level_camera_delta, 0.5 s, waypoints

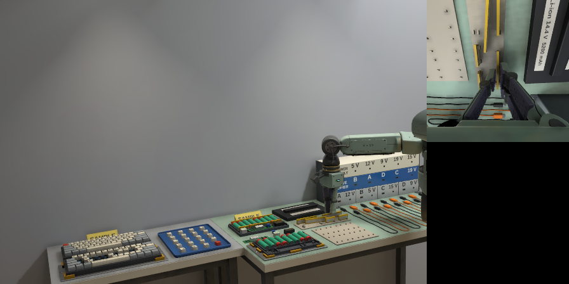R 415 613 1829, 0 100 0, -35 0 94, 8. Camera 1453, -1 18 98, 100 6 0

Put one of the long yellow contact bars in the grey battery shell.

R500504500499500500492
